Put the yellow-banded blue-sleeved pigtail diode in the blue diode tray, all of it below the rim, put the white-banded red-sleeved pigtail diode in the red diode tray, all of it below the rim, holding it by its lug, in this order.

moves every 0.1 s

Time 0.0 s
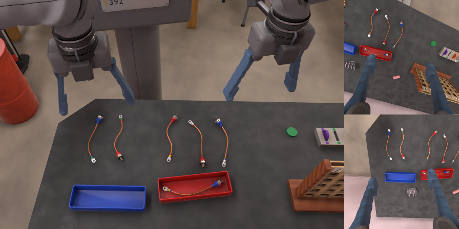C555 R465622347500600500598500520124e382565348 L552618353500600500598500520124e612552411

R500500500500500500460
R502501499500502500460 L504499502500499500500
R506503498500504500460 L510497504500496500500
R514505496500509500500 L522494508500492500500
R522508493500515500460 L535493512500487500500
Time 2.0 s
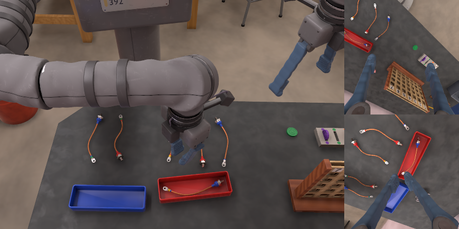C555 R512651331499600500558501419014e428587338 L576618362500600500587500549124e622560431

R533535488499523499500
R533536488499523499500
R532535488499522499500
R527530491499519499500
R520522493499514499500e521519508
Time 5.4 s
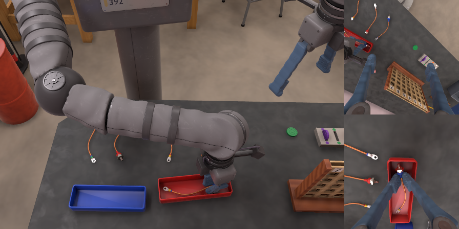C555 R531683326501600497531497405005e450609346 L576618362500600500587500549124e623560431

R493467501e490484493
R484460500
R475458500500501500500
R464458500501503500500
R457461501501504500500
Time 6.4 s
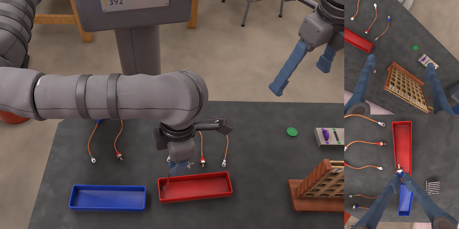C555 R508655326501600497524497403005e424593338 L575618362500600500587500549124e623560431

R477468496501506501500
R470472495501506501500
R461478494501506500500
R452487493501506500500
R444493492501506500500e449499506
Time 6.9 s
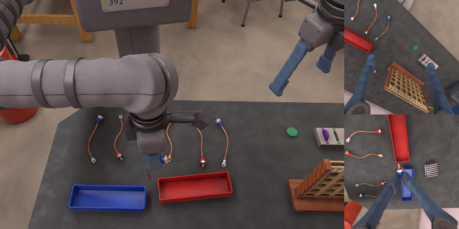C555 R493643324501600498514498401005e410587338 L576618362500600500587500549124e623560431

R439498491501506501500e445501509
R436500491501505501500e444502513
R438500491501505501500
R443500492501506501500
R452500493501506501500
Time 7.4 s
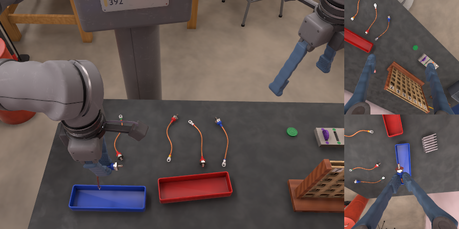C555 R466642319501600499505499400005e386587344 L575618362500600500587500549124e623560431

R460500494501505501500
R470500496501504501500
R478500497501503500500
R488500498
hold
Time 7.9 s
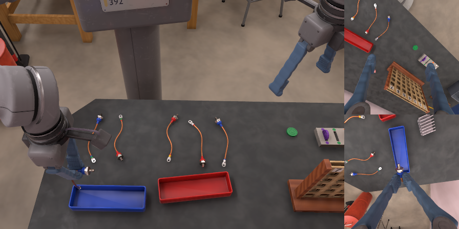C555 R453642318500600500499500400005e376587348 L575618362500600500587500549124e623560431

R499500500500500501500
hold
R500500500
hold
R500501500
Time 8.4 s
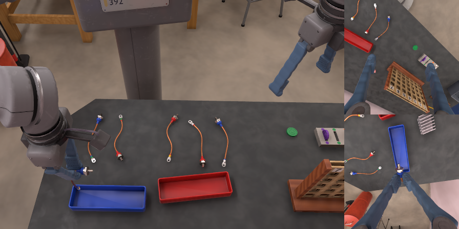C555 R453642317500600500499500400005e376586348 L575618362500600500587500549124e623560431

R500508500
R501518499
R504531499
R509541499
R520545499
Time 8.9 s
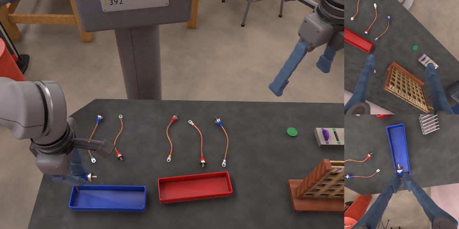C555 R454652317499600500499500400005e377591348 L575618362500600500587500549124e623560431

R531545499
R540544499e534531489
R541544499
R536542500
R529540500499500499500
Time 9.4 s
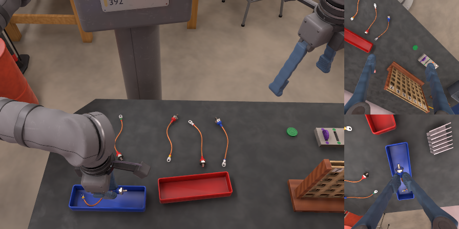C555 R468669317499600501499501400005e391604344 L575618362500600500587500549124e622560431

R521534500
R514528499
R508520500
R505514500
hold
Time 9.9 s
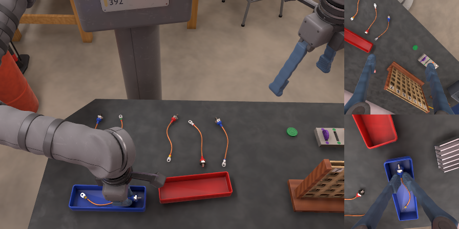C555 R476683317500600500499500400005e397611344 L576618362500600500587500549124e623560431

hold
hold
hold
hold
hold
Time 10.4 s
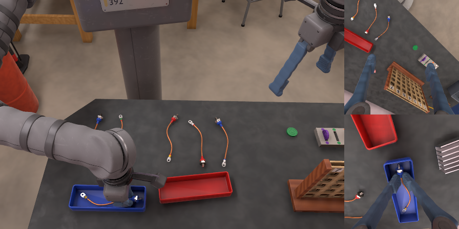C555 R476684317500600500499500400005e397611344 L576618362500600500587500549124e623560431

hold
R500500500500500500507
hold
hold
hold
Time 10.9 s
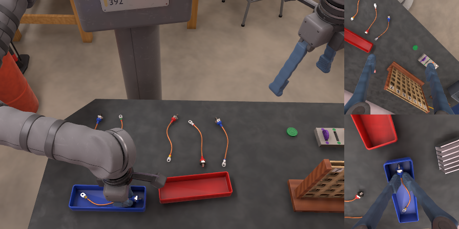C555 R476684317500600500499500400005e397611344 L576618362500600500587500549124e623560431

hold
hold
hold
R500495500
R500488500
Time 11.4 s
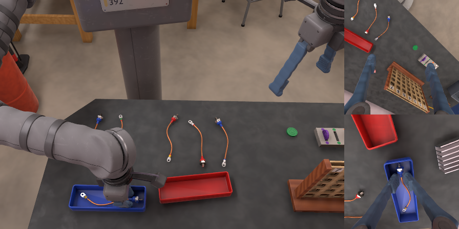C555 R476683317500600500499500400013e397611344 L575618362500600500587500549124e623560431

R501476501
R502467503500501500500
R508464512500505500500
R515466522500508500500
R524473535501513500500e516496495
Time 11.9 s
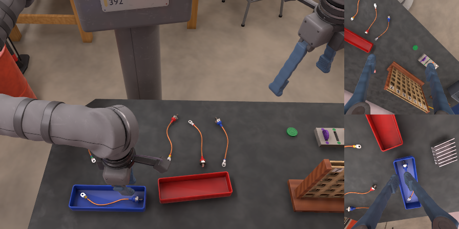C555 R478671320500600499494499400013e397604342 L575618362500600500587500549124e623560431

R530479543501516500500e523502496
R534486550501518501500e529508496
R536491552500519500500
R537495553500519500500
R537498552500520500500
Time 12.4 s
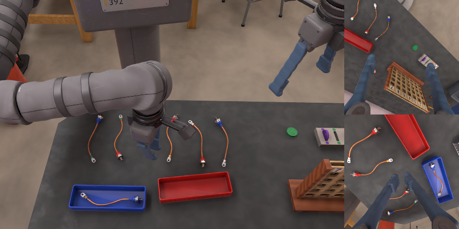C555 R494664344500600499466499406013e410607341 L575618362500600500587500549124e622560431

R537502553501520500500e542507500
R536506553501519500500e543504501
R536509552500519500500e544503503
R535512552500519500500e546503505
R534515550500518500500e545507508
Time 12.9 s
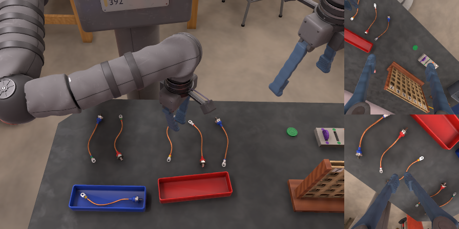C555 R510667367499600499440499420013e429609341 L576618362500600500587500549124e622560431

R532516546501517499500e542505509
R525514536501514499500e533506509
R518510526501510499500
R509505514
R504502506
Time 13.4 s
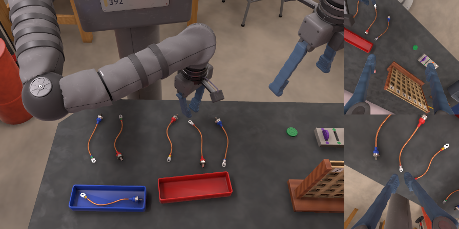C555 R519672380500600500427500431013e443612345 L576618362500600500587500549124e622560431

hold
R500500500500500500500
hold
R500501500500500500503
R501506499500501500500
R502513497e500503501
R503522495e501503501
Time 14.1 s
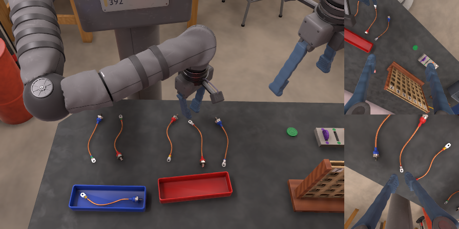C555 R519674379500600500427500432016e443613345 L575618362500600500587500549124e623560431

R504528495500501500500e500506502
R503527496
R502523498
R501516499
R500511500
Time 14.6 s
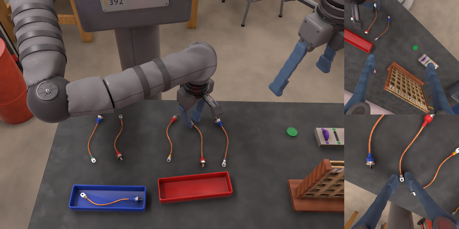C555 R520684378500600500426500433016e443616346 L575618362500600500587500549124e623560431

R499506500
hold
hold
R499504500500500500492
R499504500500500500492
R499504500500500500492
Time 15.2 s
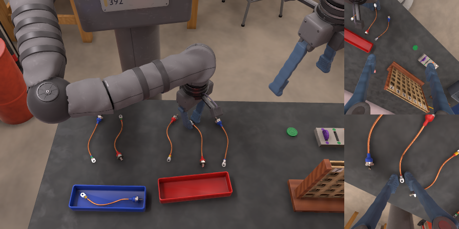C555 R520685378500600500426500433016e443617347 L575618362500600500587500549124e623560431

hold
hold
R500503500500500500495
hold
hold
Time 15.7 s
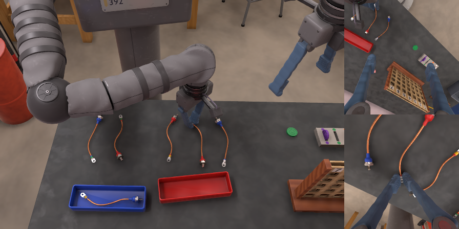C555 R520686378500600500426500433005e443617347 L575618362500600500587500549124e623560431

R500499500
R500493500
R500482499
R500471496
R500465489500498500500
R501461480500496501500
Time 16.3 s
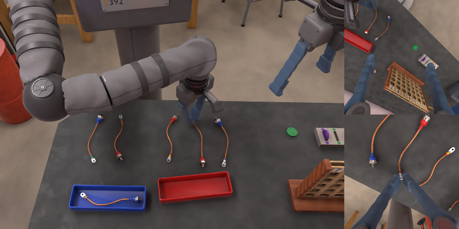C555 R520677376501600500426500432003e443612345 L576618362500600500587500549124e623560431

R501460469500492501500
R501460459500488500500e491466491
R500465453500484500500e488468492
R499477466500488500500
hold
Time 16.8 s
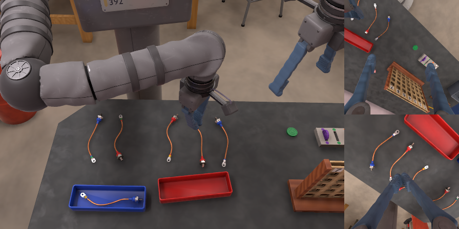C555 R521662360500600500439500421000e439598341 L575618362500600500587500549124e623560431

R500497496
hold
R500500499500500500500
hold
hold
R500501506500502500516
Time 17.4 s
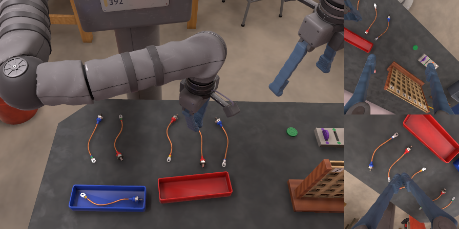C555 R521661359500600500440500420000e439597341 L575618362500600500587500549124e623560431

R499504513500504500500
R499510526500507500500
R498516535500509500500
R498522541500511500500
R497525539500511500500
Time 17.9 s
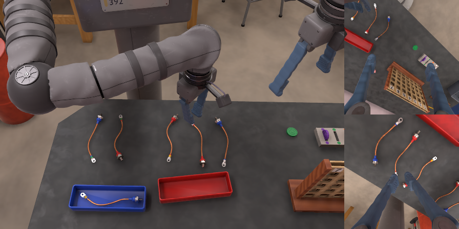C555 R520667372500600500431500428016e441602342 L576618362500600500587500549124e623560431

R498522531500509500500
R499517522500506500500
hold
R499504505
hold
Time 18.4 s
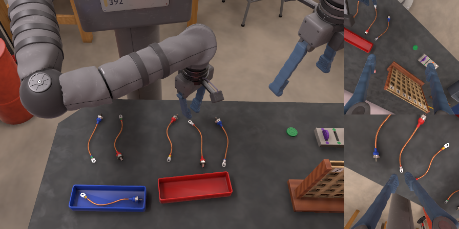C555 R519672379500600500426500433016e444608344 L575618362500600500587500549124e623560431

hold
hold
R501508498
R502516497
R503525496500499500500
R503528497e499520506
